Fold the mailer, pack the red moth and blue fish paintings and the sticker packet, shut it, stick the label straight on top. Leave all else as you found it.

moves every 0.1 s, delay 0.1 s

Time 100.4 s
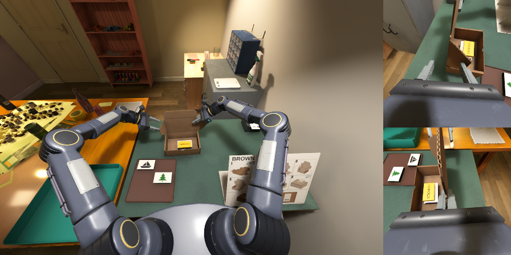C548 R503652400424565499493494600003e580590333 L452655394575564517517507402064e399588311 E494548

L528499503500509500500
L527499506500506500495
R500500499501500500500 L523499507500504500500
L517499505
L510499502500501500500
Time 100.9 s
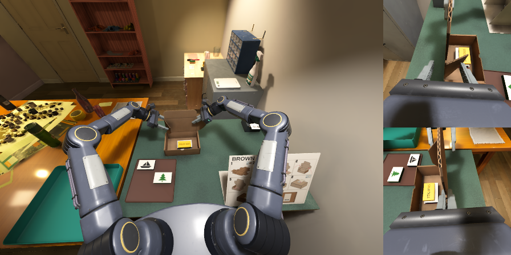C548 R503652400423564499493494600003e580590332 L464655396576565508505507400064e406591317 E494548

L504499500500500500495
L501499500500500499495
L500499500500500499495
L500499499500499500495
L500499499500499500495
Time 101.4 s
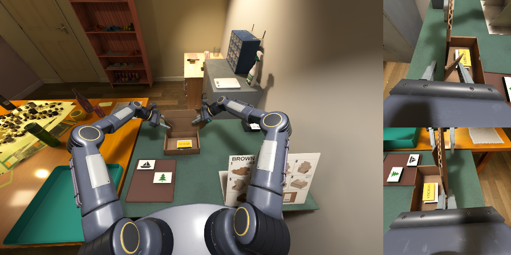C548 R503652400423564500494494600003e580590332 L466655397576564508504507400049e408592318 E494548

L500499499500500500495
L499499500501500500495
L500499500501500500495
L500499499500500500495
L500499499500500500495
